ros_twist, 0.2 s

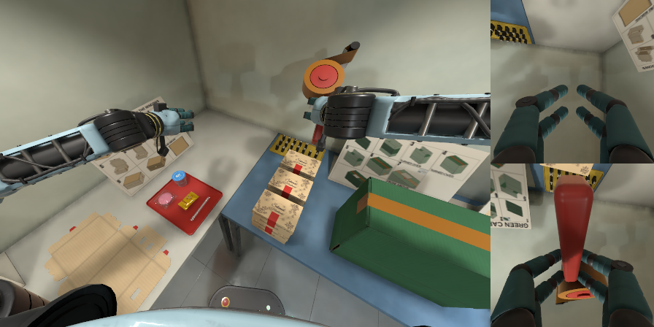R 575 -177 414, 87 -17 -46, 21 98 2, 16, tips 19 -18 129, 19 14 128, -19 14 128, -19 -18 129. L 564 242 371, 89 -16 -42, 17 98 0, 12, tips 19 14 131, 19 -14 131, -19 -14 131, -19 14 131. Base. Head 6 49. Camera 130 6 669, 66 7 -75, 10 -100 0

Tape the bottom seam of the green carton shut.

right_twist: {linear: {x: 0.006, y: 0.160, z: -0.185}, angular: {x: 0.18, y: 0.64, z: -0.17}}
right_gripper: {position: 0.001}
right_thumb: {thumb_x: 0.000, thumb_y: 0.000, thumb_z: 0.000}
right_index: {index_x: 0.000, index_y: 0.000, index_z: 0.000}
right_middle: {middle_x: 0.000, middle_y: 0.000, middle_z: 0.000}
right_ring: {ring_x: 0.000, ring_y: 0.000, ring_z: 0.000}
left_twist: {linear: {x: 0.004, y: 0.003, z: -0.002}, angular: {x: 0.00, y: 0.00, z: 0.00}}
left_gripper: {position: 0.012}
left_thumb: {thumb_x: 0.000, thumb_y: 0.000, thumb_z: 0.000}
left_index: {index_x: 0.000, index_y: 0.000, index_z: 0.000}
left_middle: {middle_x: 0.000, middle_y: 0.000, middle_z: 0.000}
left_ring: {ring_x: 0.000, ring_y: 0.000, ring_z: 0.000}
cmd_vel: {linear: {x: 0.000, y: 0.000}, angular: {z: 0.00}}
head: {pan: 0.00, tilt: 0.00}
